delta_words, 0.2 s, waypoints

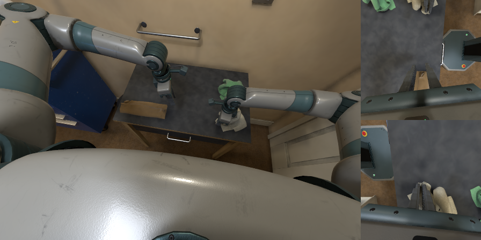R 220 696 300, 0 100 0, 32 0 95, 8. L -37 560 365, 17 99 1, 2 0 -100, 30. Base. Camera 1472, 0 91 41, 100 0 0

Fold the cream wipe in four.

R right 1 down 2 away 3 tipaway 0 close 8 L right 0 tipaway 0 B500500500
